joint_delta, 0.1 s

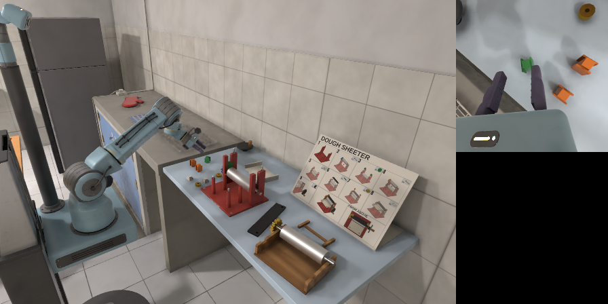R joints -10 62 43 85 -125 98 -78, 656 229 78, 55 -55 -63, -71 -71 -1, 42. Torso joints 516. Base. Camera -29 -1004 752, 51 74 -44, 82 -57 1

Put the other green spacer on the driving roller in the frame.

R501508499492503497501494 B500500500
